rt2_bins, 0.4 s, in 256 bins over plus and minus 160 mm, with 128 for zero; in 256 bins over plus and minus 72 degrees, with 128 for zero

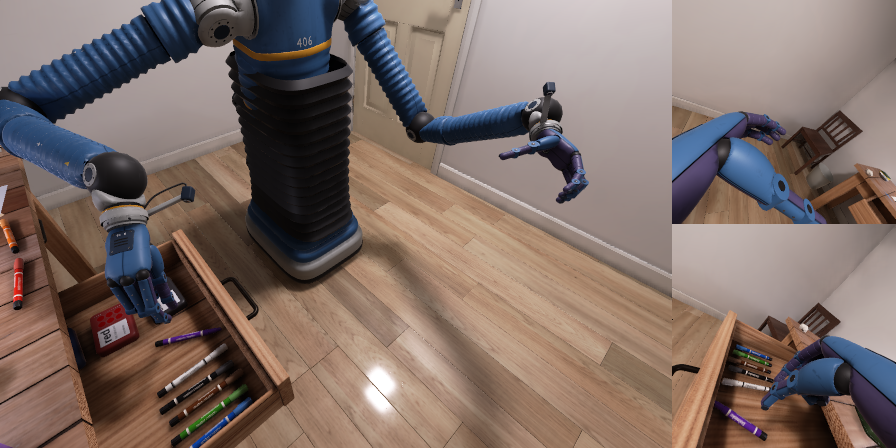R 600 -671 110, 31 -3 -95, 86 -42 29, 10, tips 16 22 145, 15 59 142, 6 35 79, -9 32 70. L 862 25 213, -4 -99 -16, -99 3 11, 116, tips 15 27 139, 23 -111 142, 6 -111 142, -11 -111 137. Camera 1012 -649 583, -55 48 -68, 66 76 0

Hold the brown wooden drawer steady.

0 127 133 89 132 158 128 236 128 128 128 128 128 128 128 128 128 128 128 128 128 128 128 128 128 128 0 128 128 128 128 128 128 128 128 128 128 128 128
